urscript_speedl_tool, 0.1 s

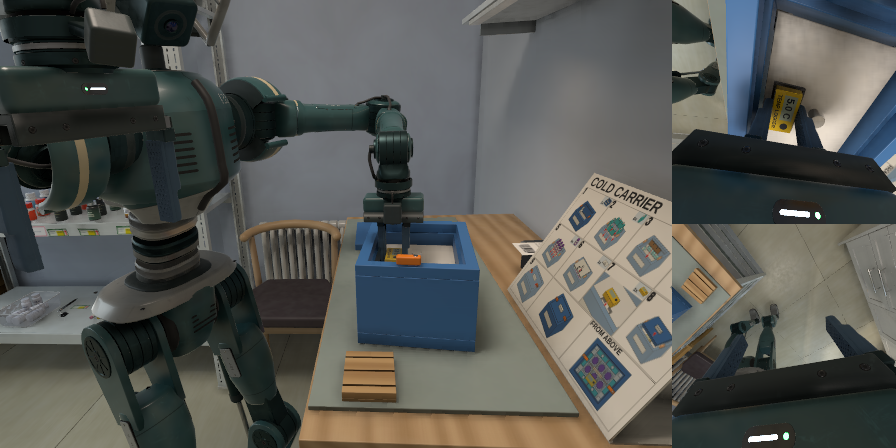R -191 95 316, 0 100 0, -49 0 -87, 110. L 100 310 749, 0 100 1, 98 0 -19, 31. Base. Camera 445, -2 31 95, 100 5 0

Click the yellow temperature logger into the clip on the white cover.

speedl(in_tool([0.000, 0.000, 0.000, 0.00, 0.00, 0.00]), a=5) # right
rq_move(0) # right
speedl(in_tool([0.000, 0.000, 0.000, 0.00, 0.00, 0.00]), a=5) # left
rq_move(149) # left
set_base([0.000, 0.000, 0.00])
